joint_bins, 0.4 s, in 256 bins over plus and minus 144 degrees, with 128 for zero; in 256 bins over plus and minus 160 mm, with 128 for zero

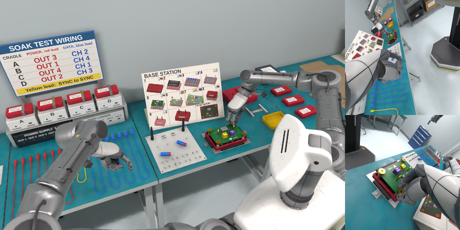R joints 79 74 -86 85 138 -67 -84, 614 -375 55, 0 0 -100, -12 99 0, 15, tips 16 34 134, 26 66 135, 6 65 135, -11 46 60. L joints 113 91 -101 117 134 -64 -49, 512 321 231, 0 14 -99, -6 99 14, 0, tips 27 -85 102, 31 -119 131, 6 -44 70, -11 -41 63. Torso joints 623. Base. Camera -113 455 998, 65 -40 -65, -54 -84 -1

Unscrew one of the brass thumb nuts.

129 133 126 136 125 142 144 45 128 126 128 128 130 129 128 131 128 128 128 128 128 128 128 128 128 128 128 0 128 128 128 128 128 128 128 128 128 128 128 128 128 128 128 128
